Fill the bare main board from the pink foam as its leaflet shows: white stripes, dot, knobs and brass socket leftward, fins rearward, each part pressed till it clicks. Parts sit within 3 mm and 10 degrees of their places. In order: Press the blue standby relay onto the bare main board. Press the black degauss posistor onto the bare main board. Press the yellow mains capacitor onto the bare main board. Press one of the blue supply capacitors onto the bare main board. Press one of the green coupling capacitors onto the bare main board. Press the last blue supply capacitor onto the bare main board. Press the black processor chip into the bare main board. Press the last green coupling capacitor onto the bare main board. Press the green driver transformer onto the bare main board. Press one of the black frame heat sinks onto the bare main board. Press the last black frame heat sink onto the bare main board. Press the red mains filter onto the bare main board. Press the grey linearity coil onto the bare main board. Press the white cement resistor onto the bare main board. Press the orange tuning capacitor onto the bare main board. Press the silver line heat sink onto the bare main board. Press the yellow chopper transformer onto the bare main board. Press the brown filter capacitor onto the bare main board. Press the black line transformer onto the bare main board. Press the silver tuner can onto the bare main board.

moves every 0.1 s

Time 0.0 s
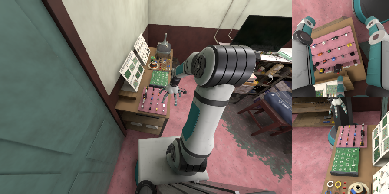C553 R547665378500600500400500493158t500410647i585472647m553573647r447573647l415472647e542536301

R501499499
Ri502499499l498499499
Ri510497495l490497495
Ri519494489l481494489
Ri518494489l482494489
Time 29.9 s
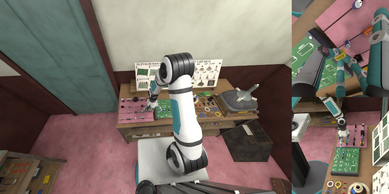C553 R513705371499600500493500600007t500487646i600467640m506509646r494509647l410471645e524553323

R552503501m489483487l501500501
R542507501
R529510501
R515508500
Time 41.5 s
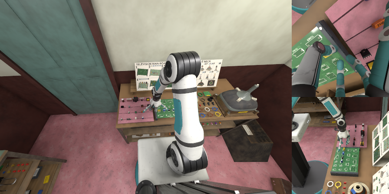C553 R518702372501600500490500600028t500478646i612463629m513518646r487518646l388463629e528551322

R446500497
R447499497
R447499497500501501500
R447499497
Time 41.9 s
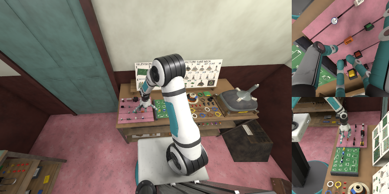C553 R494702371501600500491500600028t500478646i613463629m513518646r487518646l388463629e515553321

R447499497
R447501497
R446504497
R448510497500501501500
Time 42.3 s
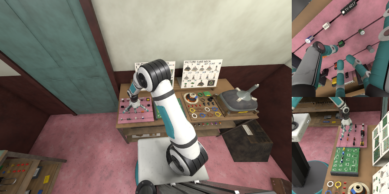C553 R468704370501600500492500600028t500478646i613463629m513518646r487518646l388463629e504558320

R452515497
R463519498
R475518498
R488513498
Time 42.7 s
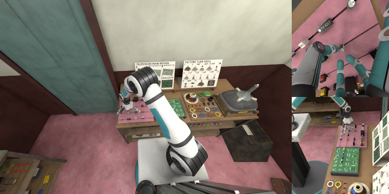C553 R454712369500600500493500600028t500478646i613463629m513518646r487518646l388463629e494567321

R496506499
hold
hold
hold
R501504498t500503500m499498500r502497500
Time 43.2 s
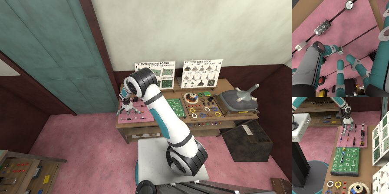C553 R453713369500600500493500600028t500478646i613463629m513518646r487518646l388463629e493569321

R501509498t500505500m498497500r503496500
R501510498
R500507499t500505500m497496500r503496500
R500503499t500505500r503496500
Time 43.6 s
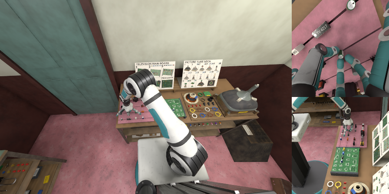C553 R453717369500600500493500600020t500483646i613463629m511515646r490514647l388463629e492571322

Rt500505500m497496500r503496500
Rt500505500m497496500r503496500
Rt500505500m497496500r503495500
Rt500500499m497496500r500499500
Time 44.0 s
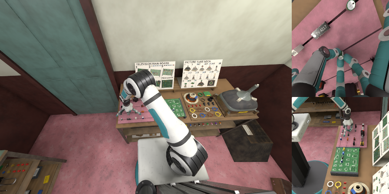C553 R453717369500600500493500600011t500488647i613463629m509512647r492511647l388463629e492571322

Rt500505496i499500501m497496497r503495496
Rt500515490i496501503m492490492r509488491l505502504
Rt500524484i494502505m489484486r513483486l506502505
Rt500524483i494502505m488483486r514483485l506502505
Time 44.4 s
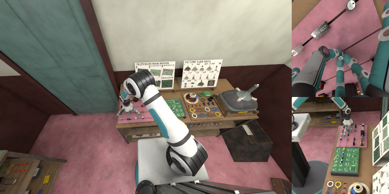C553 R453717368500600500493500600008t500489646i610464631m507510646r493509646l390464631e492571322

R502495499i494502505l506502505
R503491499i494502505l506502505
R511483499t500522484i494502504l506502504
R521477498i494502504l506502504
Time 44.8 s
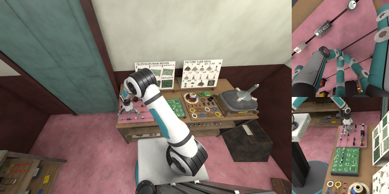C553 R454715368500600500493500600007t500490645i603466637m507510646r493509646l397466637e493568321

R535475497i494502504l506502504
R546478496i493502504l507502504
R552486497i493502504l507502504
R554493496i493502504l506502503
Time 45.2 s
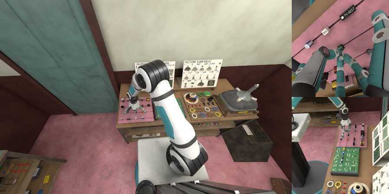C553 R472705367499600500493500600007t500490645i595469642m507510646r493509646l406469642e504558320

R555498496i495502503l505502503
R556499496
R556499496
R555499495
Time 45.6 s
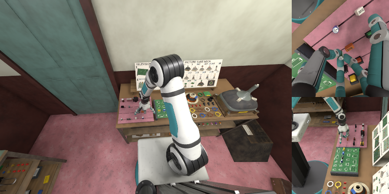C553 R496705366499600500493500600007t500490645i590471645m507510646r493509646l410471645e516553320

R555499495
R555499496
R556499496
R555499496
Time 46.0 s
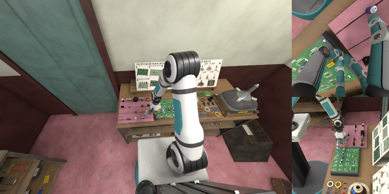C553 R519705364499600500493500600007t500490645i590471645m507510646r493509646l411471645e528550321

R555499495
R555499496i499500500m488482486
R556499496
R555500497
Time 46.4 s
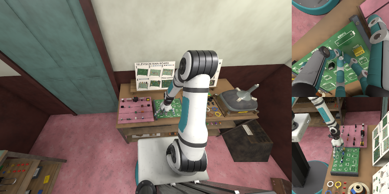C553 R542705362499600500493500600007t500490645i589471645m507510646r494509646l411471645e542549321

R554502496
R550504497
R539507497
R527510498
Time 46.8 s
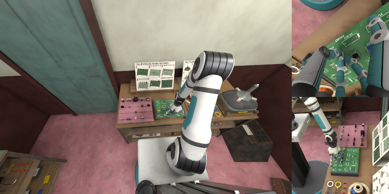C553 R561706361499600500493500600007t500490645i589471645m507510646r494509646l411471645e553551321

R514508499
R505504500
R501501499
R500500499
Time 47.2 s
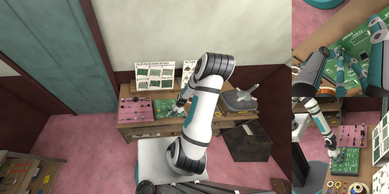C553 R566709361499600500493500600007t500490645i589471645m507510646r494509646l411471645e556553323

hold
hold
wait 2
R500499500
hold
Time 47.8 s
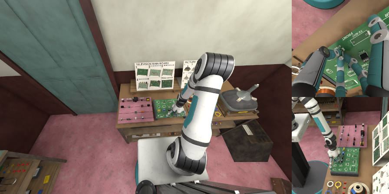C553 R566709361500600500493500600007t500490645i589471645m507510646r494509646l411471645e556553323

hold
Rt500522485m488482485r512483486
hold
R500500499
R500501499500499500500
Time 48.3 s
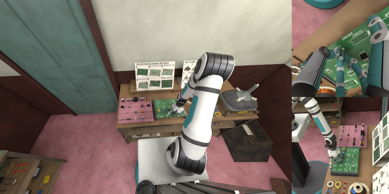C553 R566709361500600500493500600007t500489646i589471645m507510646r493509646l411471645e556553323

R500502499500498500500
R501503499
R501504499
R500505499
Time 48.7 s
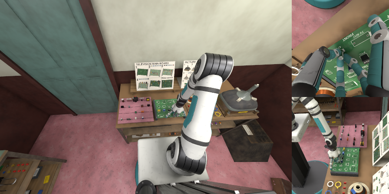C553 R566711361500600500491500600007t500489646i589471645m507510646r493509646l411471645e556554324

R500506499
R500506499
R500508499
hold
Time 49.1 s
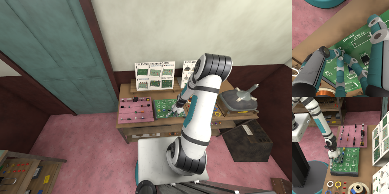C553 R566712362500600500491500600006t500489646i589471645m507510645r494509645l411471645e556555325

R500506499t500523483m488484487
R500502499
R500498499
R500497499
hold
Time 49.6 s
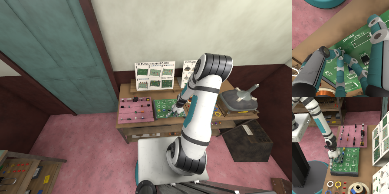C553 R566711361500600500491500600006t500490645i589471645m507510645r493509646l411471645e556554324

Rt500523484r513482486
hold
Rt500517489m491487491r510486490
Rt500506497m497495497r504495497
R500497499t500500499m500500499r500500499
Rt500500499m500501500
R500497499t500500499m500500499r500500499
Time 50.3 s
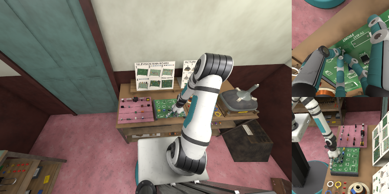C553 R566711361500600500491500600010t500487646i589471645m508512646r492511646l411471645e556554324

R500495499t500500499m500500499r500500499
R500492499t500498499m502502499r499502499
R500487499t500492500i508498496m505506500r496506500l492497496
R498483500t500489501i516495491m507509501r493510500l487496492
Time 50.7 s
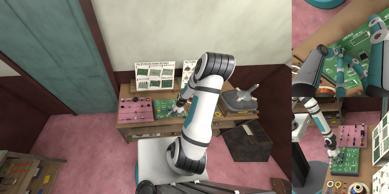C553 R566709361500600500491500600013t500486645i589471645m509513645r491512646l410471645e555552322

R491486499i516495491m505506501r495507501l484495489
R482491498t500496501i513496491m502503501l486495490
R467496496i509497492l489496491
R455498495i504499496l493498494
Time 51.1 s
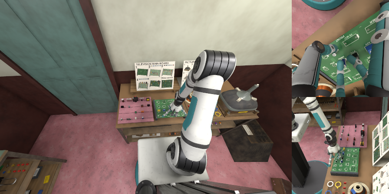C553 R558704360500600500491500600032t500476647i606465635m514520646r486519646l391464632e550548319

R449499494500501500500i506498494l497499497
R447499494l496499496
R446499494l496499496
R446499494
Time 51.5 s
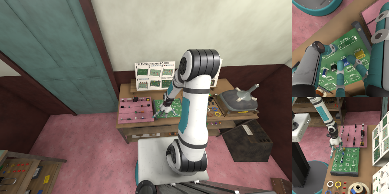C553 R536704358501600500492500600032t500476647i608465634m514520646r486519646l391465632e537547319

R446499495
R446500495
R446500494
R446501494500501501500
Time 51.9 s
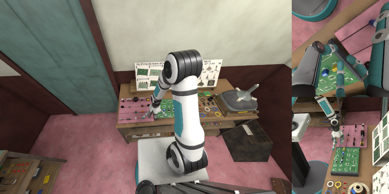C553 R515704357501600500492500600032t500476647i608465634m514520646r486519646l391465633e524548317

R448505495
R451511495
R462515496
R474516497
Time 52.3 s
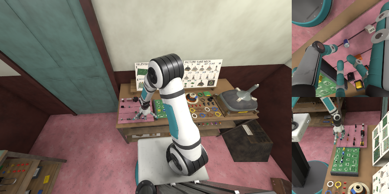C553 R493708354501600500493500600032t500476647i608465634m514520646r486519646l391465633e512552318

R487512498
R496506499
hold
R501500500
